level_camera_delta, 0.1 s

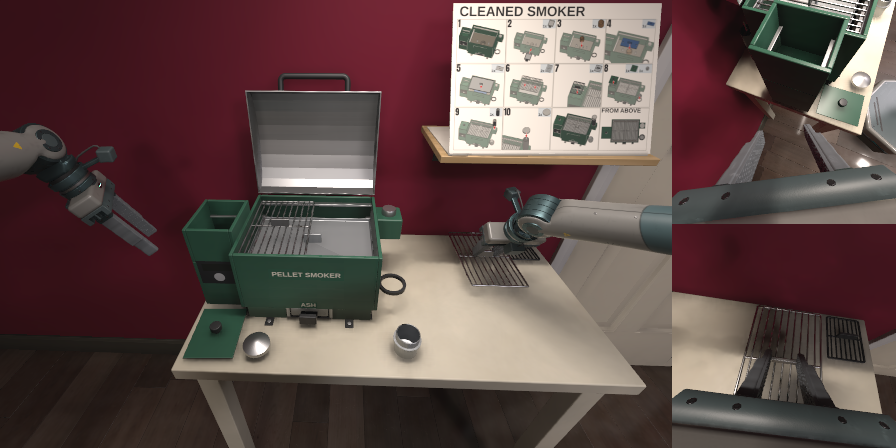R 421 553 674, 2 82 57, 100 0 -4, 43. L -429 429 567, 37 91 20, 47 0 -88, 70. Base. Head -18 34. Camera 609, 0 56 83, 100 0 0

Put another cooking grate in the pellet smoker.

R459467454500500500490 L500500500 B500500500 E501500
